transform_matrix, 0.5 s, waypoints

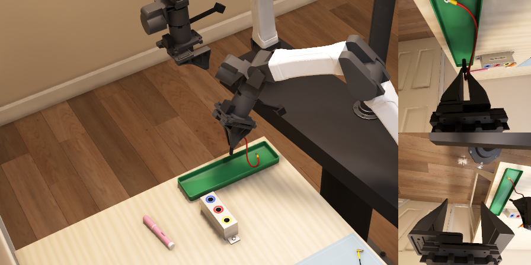R 302 -324 222, -1 5 -100, 7 100 5, 75. L 362 -97 107, 59 -4 -80, 11 99 3, 8. Camera 1085 915 1346, -38 -62 -69, -81 58 -7
right matrix: -0.998 0.066 -0.014 0.302 0.065 0.997 0.049 -0.324 0.017 0.048 -0.999 0.222; gripper: 0.075
left matrix: -0.797 0.108 0.594 0.362 0.107 0.994 -0.037 -0.097 -0.595 0.034 -0.803 0.107; gripper: 0.008

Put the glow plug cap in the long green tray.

left matrix: -0.721 0.084 0.688 0.409 0.086 0.996 -0.030 -0.110 -0.688 0.038 -0.725 0.067; gripper: 0.000
